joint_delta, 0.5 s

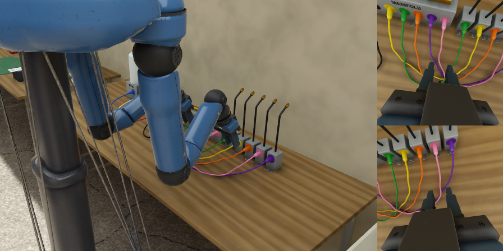R joints -22 5 113 -10 -92 20, 519 -77 163, 46 0 -89, 0 -100 0, 28. L joints -6 1 118 -2 -91 5, 519 181 164, 46 -1 -89, -1 -100 0, 28. Torso joints 742. Base. Camera -421 -918 822, 59 69 -43, 76 -65 0

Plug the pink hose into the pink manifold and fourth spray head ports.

R489476541494488508500 L496473541495491501500 B500500500
